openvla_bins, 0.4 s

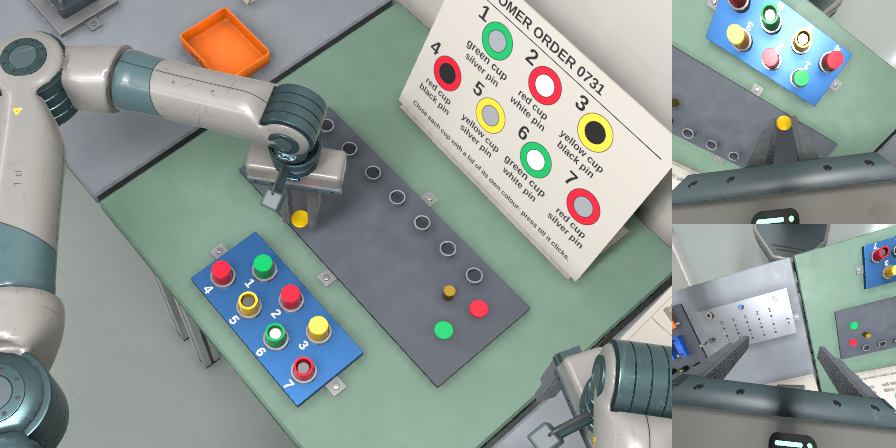R 271 260 1049, -1 45 89, -30 -85 43, 128. L -53 -13 1354, 0 45 89, -99 -15 8, 27. Camera 1267, 1 -45 -89

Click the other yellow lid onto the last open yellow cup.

128 128 128 128 128 128 255 92 182 100 129 128 128 29
